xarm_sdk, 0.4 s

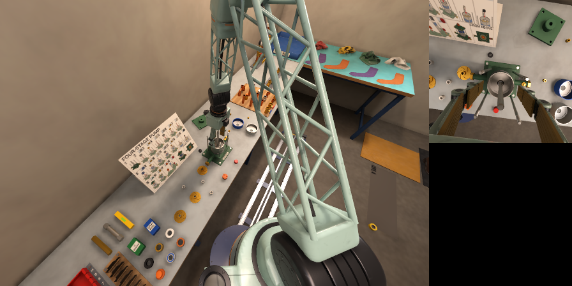R 652 164 958, 0 0 -100, 82 -58 0, 103. Base. Head -2 55. Camera 53 207 1761, 58 -2 -82, -4 -100 0
arm.set_servo_cartesian([651.6, 164.2, 957.7, 179.9, -0.1, 54.8])
arm.set_gripper_position(495)
base.move(0.0, 0.0, 0.0)
head.move(-2.2, 54.7)

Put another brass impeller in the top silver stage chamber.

arm.set_servo_cartesian([645.7, 167.4, 1047.5, 180.0, 0.1, 54.8])
base.move(-0.1, 0.0, 0.0)
